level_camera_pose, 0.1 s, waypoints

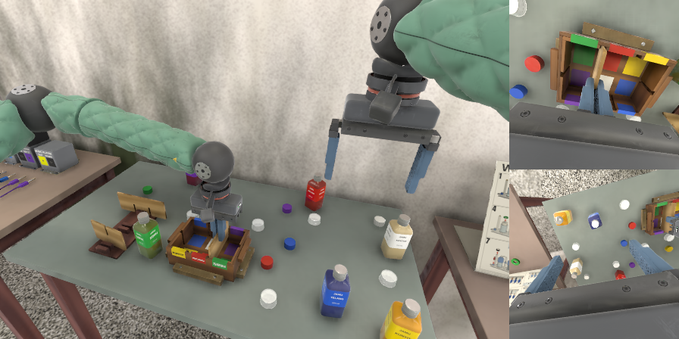R 183 215 350, 0 100 0, -96 0 29, 110. L -81 476 489, 0 100 0, -95 0 30, 4. Camera 556, 1 50 86, 100 -2 0
R546554338500600500404500529110 L480619372500600500405500530004

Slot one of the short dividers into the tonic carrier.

L480624372500600500405500530000
